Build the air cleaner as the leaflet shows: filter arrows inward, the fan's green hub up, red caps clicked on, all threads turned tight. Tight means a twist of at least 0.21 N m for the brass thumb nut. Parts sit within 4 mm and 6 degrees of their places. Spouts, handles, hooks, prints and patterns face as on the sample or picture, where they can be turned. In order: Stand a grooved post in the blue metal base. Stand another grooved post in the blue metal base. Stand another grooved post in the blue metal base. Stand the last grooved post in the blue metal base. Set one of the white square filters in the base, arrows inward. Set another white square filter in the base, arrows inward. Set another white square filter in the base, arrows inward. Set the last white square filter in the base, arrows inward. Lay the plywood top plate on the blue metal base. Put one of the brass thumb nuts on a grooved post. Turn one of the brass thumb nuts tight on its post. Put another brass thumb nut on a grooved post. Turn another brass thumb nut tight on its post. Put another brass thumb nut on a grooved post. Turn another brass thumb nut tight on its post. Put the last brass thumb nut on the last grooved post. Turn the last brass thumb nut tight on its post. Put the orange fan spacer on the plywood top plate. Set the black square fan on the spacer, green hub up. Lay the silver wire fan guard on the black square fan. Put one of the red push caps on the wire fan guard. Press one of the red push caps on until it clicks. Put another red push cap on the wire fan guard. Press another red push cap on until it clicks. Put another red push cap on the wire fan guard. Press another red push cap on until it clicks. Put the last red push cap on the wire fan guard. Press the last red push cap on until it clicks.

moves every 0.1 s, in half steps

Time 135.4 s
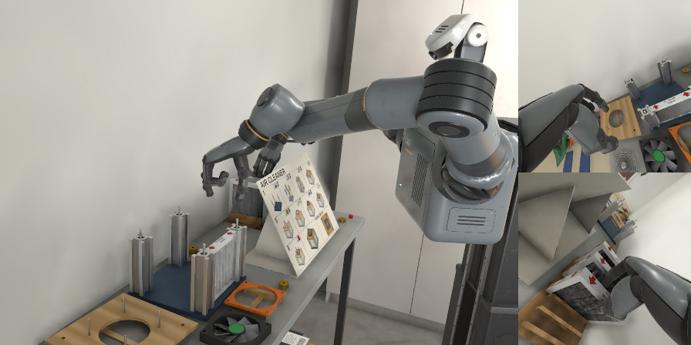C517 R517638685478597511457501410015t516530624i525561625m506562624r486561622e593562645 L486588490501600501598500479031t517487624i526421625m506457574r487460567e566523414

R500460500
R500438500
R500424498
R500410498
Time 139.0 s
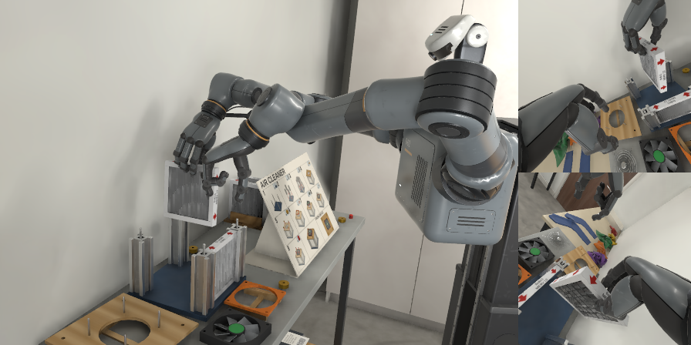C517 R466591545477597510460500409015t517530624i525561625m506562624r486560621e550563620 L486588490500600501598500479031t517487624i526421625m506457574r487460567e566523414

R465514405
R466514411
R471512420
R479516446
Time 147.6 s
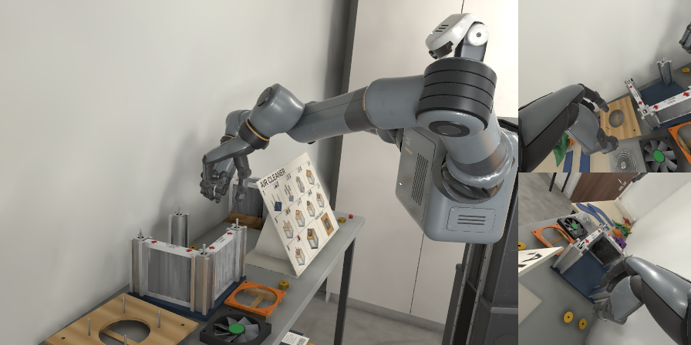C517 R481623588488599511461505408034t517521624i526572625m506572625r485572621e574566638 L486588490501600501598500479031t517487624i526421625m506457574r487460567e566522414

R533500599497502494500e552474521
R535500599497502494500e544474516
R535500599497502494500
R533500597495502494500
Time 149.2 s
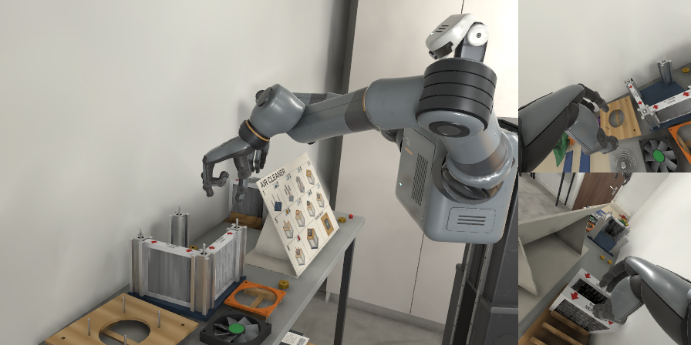C517 R510626671501600499457499410034t517521624i526572625m506572625r485572621e586563643 L486588490501600501598500479031t517487624i526421625m506457574r487460567e566522414

R508526521
R502518504
hold
R500500500
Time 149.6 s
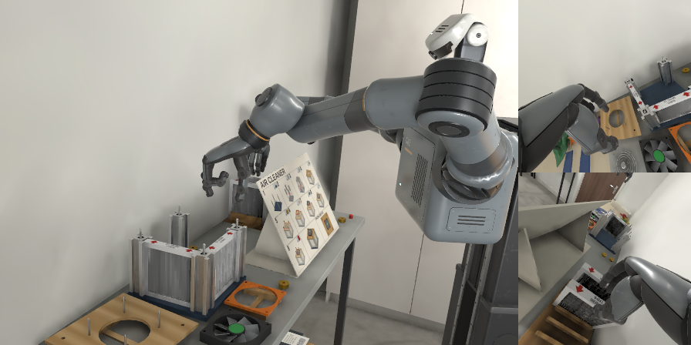C517 R511629672501600500457500410034t517521624i526572625m506572625r485572621e584565642 L486588490501600501598500479031t517487624i526421625m506457574r487460567e566522414

hold
hold
hold
hold
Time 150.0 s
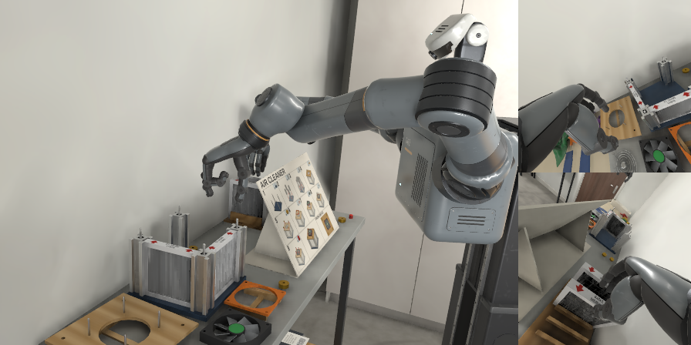C517 R510629673501600500457500410034t517521624i526572625m506572625r485572621e584565642 L486588490501600501598500479031t517487624i526421625m506457574r487460567e566522414

R500510498
R500522498
R500530500
R500530502
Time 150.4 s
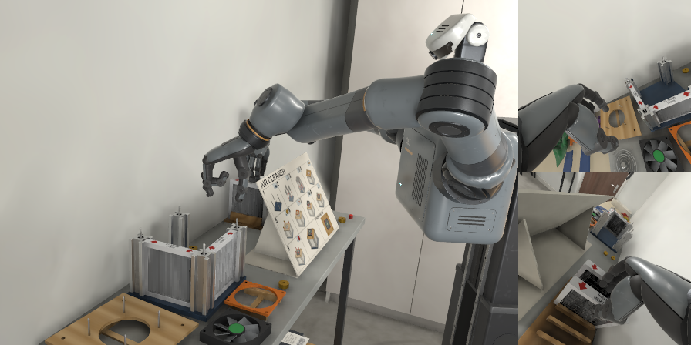C517 R510633672501600500457500410034t517521624i526572625m506572625r485572621e583567642 L486588490500600501598500479031t517487624i526421625m506457574r487460567e566522414

R500528500
R500520500
R500510500
hold
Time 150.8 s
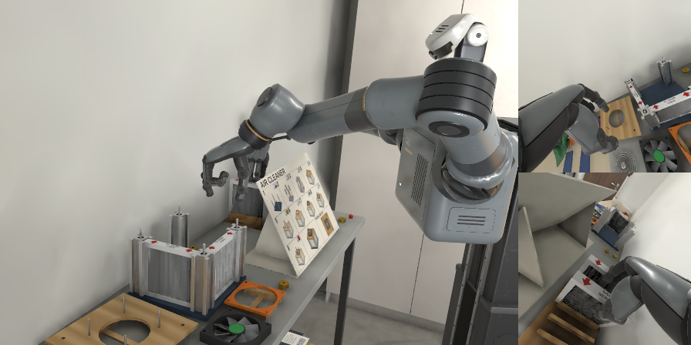C517 R510638673501600500457500410034t517521624i526572625m506572625r485572621e582570641 L486588490501600501598500479031t517487624i526421625m506457574r487460567e566522414

hold
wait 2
Rt500505500i499493500m500494500r500496500
hold
Rt500505500i499493500m500494500r500496500
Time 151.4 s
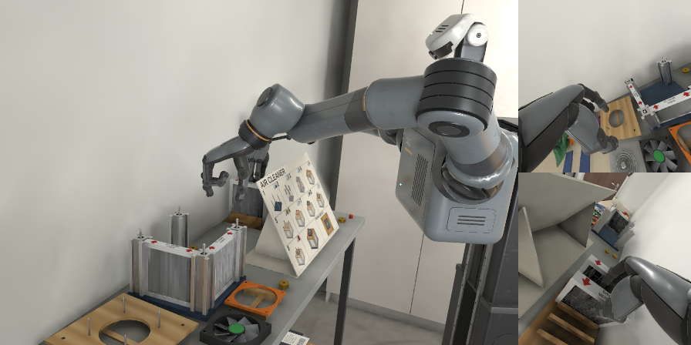C517 R510637673501600500457500410025t517525624i525566625m506567625r485569621e582570642 L486588490501600501598500479031t517487624i526421625m506457574r487460567e566522414

Rt500504500i499493499m500494499r500496500
Rt500504500i499493500m500494500r500496500
Rt500504500i499493500m500495500r500496500
Rt500499500i500499500m500495500r500496500
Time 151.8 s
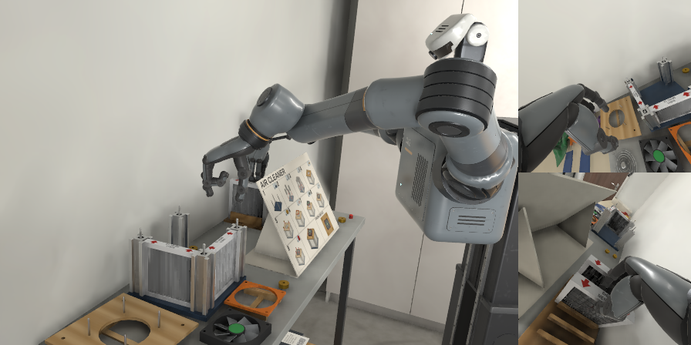C517 R510637673501600500457500410017t517527624i525561626m506562625r486564621e582570642 L486588490501600501598500479031t517487624i526421625m506457574r487460567e566522414

Rt500501500i500497499m500499500r500495500
Rt500507498i500495498m500499499r501490500
Rt501513497i499493498m500499499
Rt501515496i499492497m500498498r500498500
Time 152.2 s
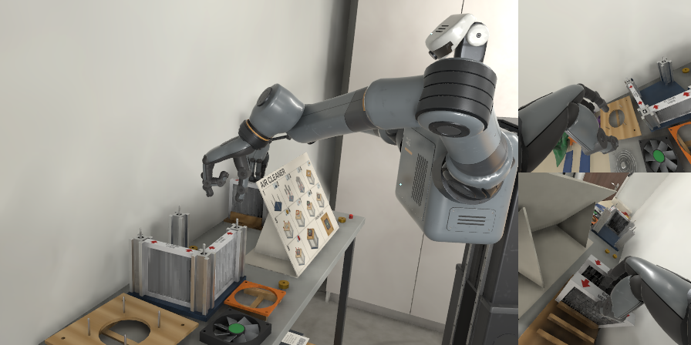C517 R510637672501600500457500410016t517527624i525559625m506560624r486558622e582570641 L486588490501600501598500479031t517487624i526421625m506457574r487460567e566522414

Rm500498499r500498499
Rr500497499
Rt501513497r500497499
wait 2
R500480500
R500458500
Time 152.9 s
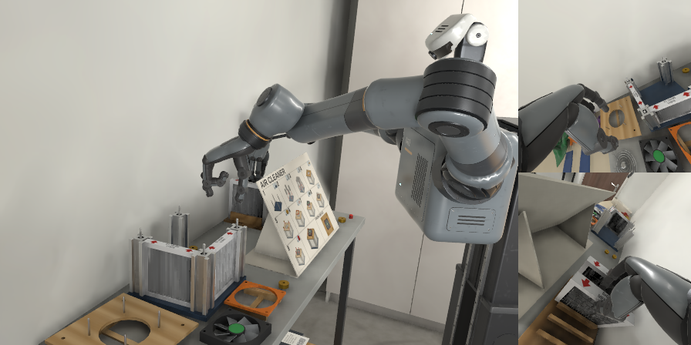C517 R510635673501600500457500410016t517528624i525559625m506560624r486559621e582569642 L486588490501600501598500479031t517487624i526421625m506457574r487460567e566522414

R500436498
R500422498
R502406500
R500398500e506456499
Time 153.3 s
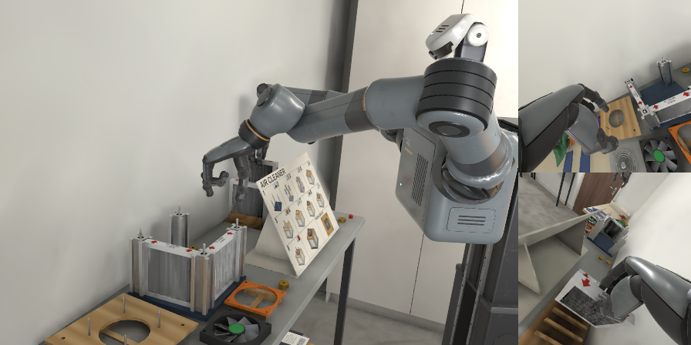C517 R510617673501600500457501410016t517528624i525560625m506560624r486559621e585562643 L486588490501600501598500479031t517487624i526421625m506457574r487460567e566522414

R500394498
R498394496500502500500
R490400483500506500500
R481408464500512500500
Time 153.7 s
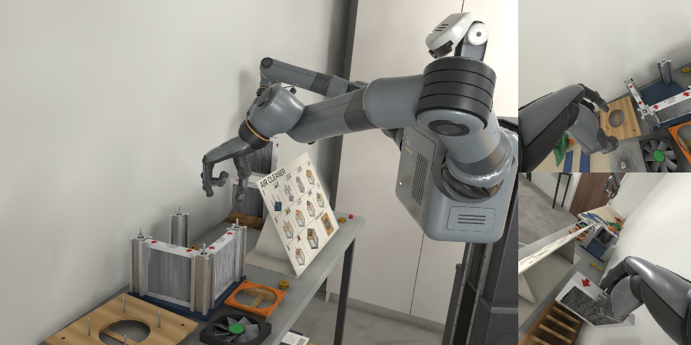C517 R509594670501600500454501411016t517528624i525560625m506560624r486559621e586554642 L486588490501600500598500479031t517487624i526421625m506457574r487460567e566522414

R468430441500522500500
R458456419500528500500
R451480408498532500500
R449494406498534500500
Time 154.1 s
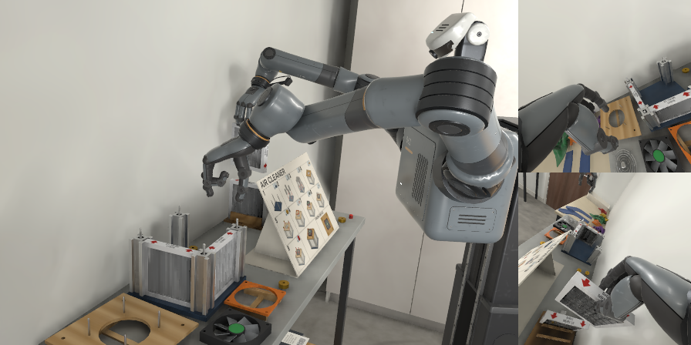C517 R500586652502600500436501423016t517528624i525560625m506560624r486559621e593548643 L486588490501600501598500479031t517487624i526421625m506457574r487460567e566522414

R447502406498534502500
R447504406500534502500
R447502404500534502500i499493498m500499500r500496498
R447500404498534502500
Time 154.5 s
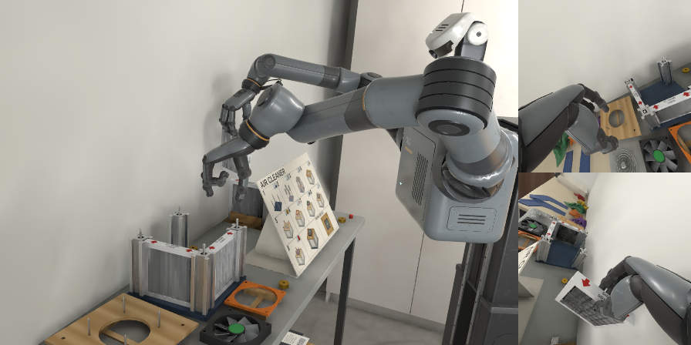C517 R488586632501600500418501442016t517528624i525560625m506560624r486558621e594547643 L486588490501600500598500479031t517487624i526421625m506457574r487460567e566522414

R447502404498534502500
R447500404500534502500e467512495
R447500404500534500500
R447500404500534502500
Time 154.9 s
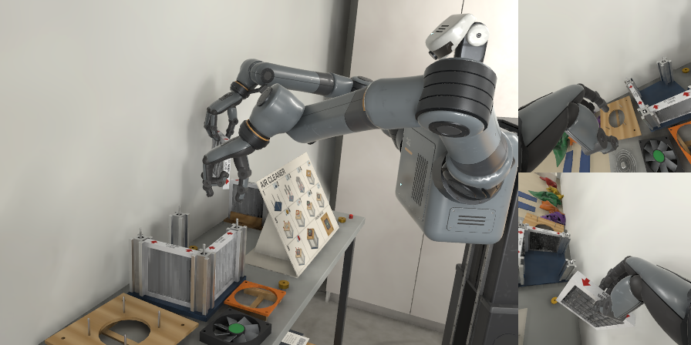C517 R477586611501600500406501465016t517528624i525560625m506560624r486558621e586550642 L486588490500600500598500479031t517487624i526421625m506457574r487460567e566522414

R447502406500534502500
R449500406498534502500
R449500406500534500500
R449500406500534500500
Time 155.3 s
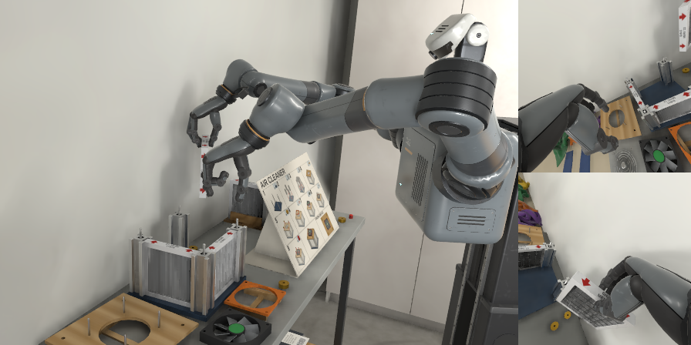C517 R466586591501600500401501490016t517528624i525560625m506560624r486558621e571556636 L486588490500600500598500479031t517487624i526421625m506457574r487460567e566522414

R447500404500534502500e419510447
R447500404500534502500
R449498406500534502500
R449500406500534500500
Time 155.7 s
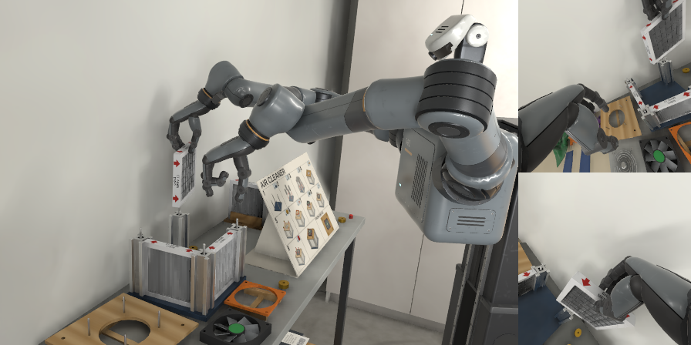C517 R454586571500600500401500516016t517528624i525560625m506560624r486558621e552558622 L486588490500600500598500479031t517487624i526421625m506457574r487460567e566523414

R449500406500534500500
R451504408500532502500
R461520425500528502500
R471538446500520500500
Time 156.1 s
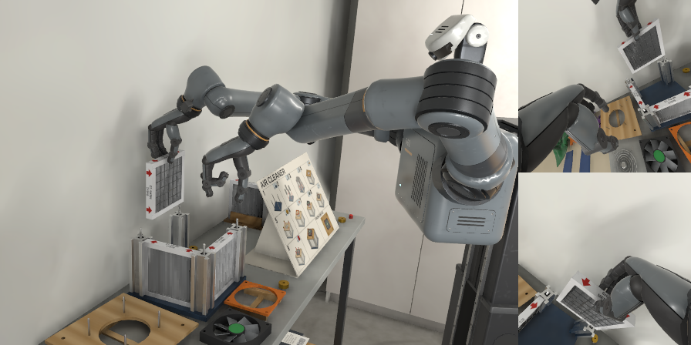C517 R444589552500600500407500537016t517528624i525560625m506560624r486558621e539559602 L486588490501600501598500479031t517487624i526421625m506457574r487460567e566523414

R483544473500510500500
R495538494
R502522504e503502508
R502508504e503494508
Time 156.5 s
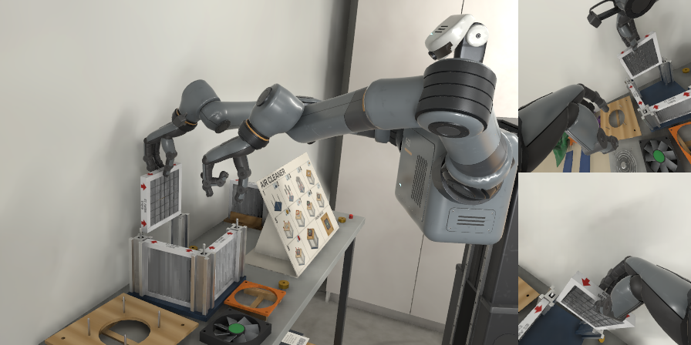C517 R443596551500600500408500540016t517528624i525560625m506560624r486558621e537562597 L486588490501600500598500479031t517487624i526421625m506457574r487460567e566523414

Re500502502
hold
hold
R496498504496506502500
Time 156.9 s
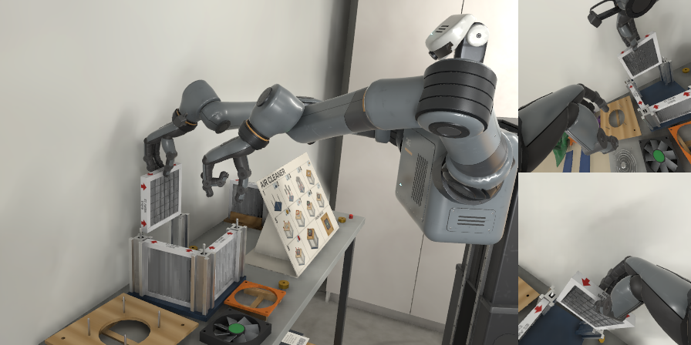C517 R443596550500600499408500540016t517528624i525560625m506560624r486558621e537562598 L486588490501600501598500479031t517487624i526421625m506457574r487460567e566523414

R495496511492512503500
R493496515490518503500
R492496517490520503500
R493496513490518503500
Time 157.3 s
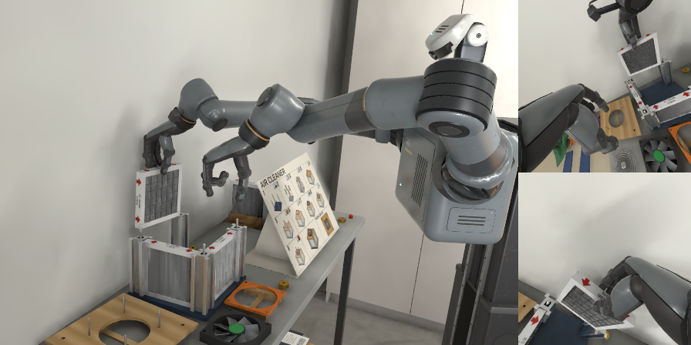C517 R441595553498600493414501550016t517528624i525560625m506560624r486558621e537563598 L486588490501600501598500479031t517487624i526421625m506457574r487460567e566523414

R495498509492514503500
R496506504
R500512500
R500512500
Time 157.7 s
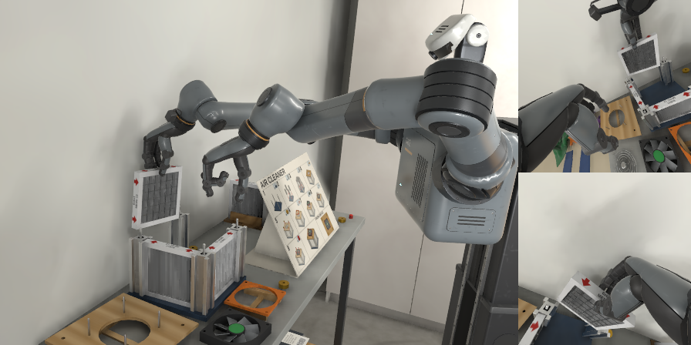C517 R440597554496599490417502556016t517528624i525560625m506560624r486558621e537564598 L486588490501600501598500479031t517487624i526421625m506457574r487460567e566523414

R498510500
R496506502500498502500
R496502504500494502500
R502500504500486500500
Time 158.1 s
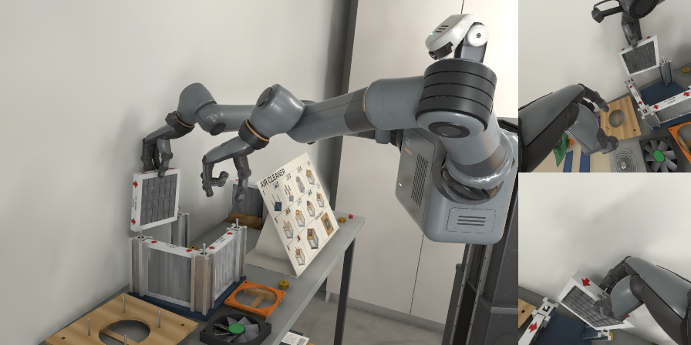C517 R440598554496599490415502553016t517528624i525560625m506560624r486558621e537565598 L486588490501600501598500479031t517487624i526421625m506457574r487460567e566523414

R512500499500478500500
R518502496500474500500e513498531
R516502499500476500500
R512504497502482498500
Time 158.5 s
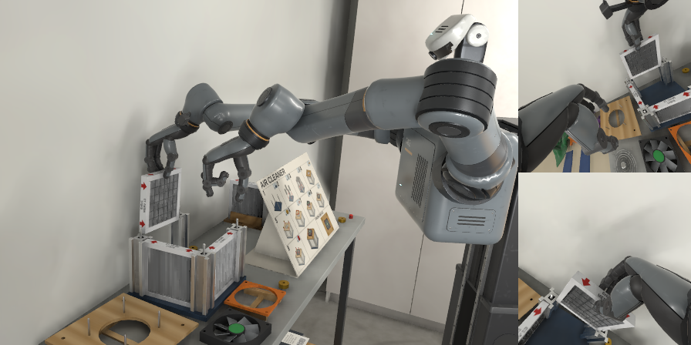C517 R443599554498599490407502537016t517528624i525560625m506560624r486558621e540565604 L486588490501600501598500479031t517487624i526421625m506457574r487460567e566523414

R508506495502490498500
R503506494502492500500
R502504496
R498504500502502500500t499512497
